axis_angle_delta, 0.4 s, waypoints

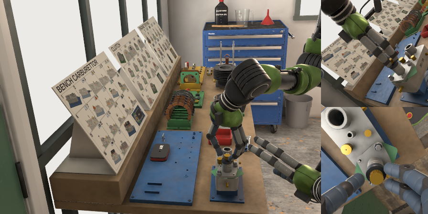R 459 19 121, -2 2 -100, -76 65 3, 25, tips 0 -21 145, 12 20 147, -12 20 147. L 380 136 163, 56 -83 6, -51 -40 -76, 126, tips 0 75 145, 12 -74 147, -12 -74 147. Base. Camera 622 869 608, 1 -93 -37, -100 1 -6

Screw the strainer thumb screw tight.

right position: -0.4 2.0 1.3; rotation: -0.24 -0.22 0.95 3.3; gripper: 4.7; thumb: 0.0 -1.1 0.0; index: 0.0 1.1 0.0; middle: 0.0 1.1 0.0
left position: 0.0 0.0 0.0
base: 0.0 0.0 0.0
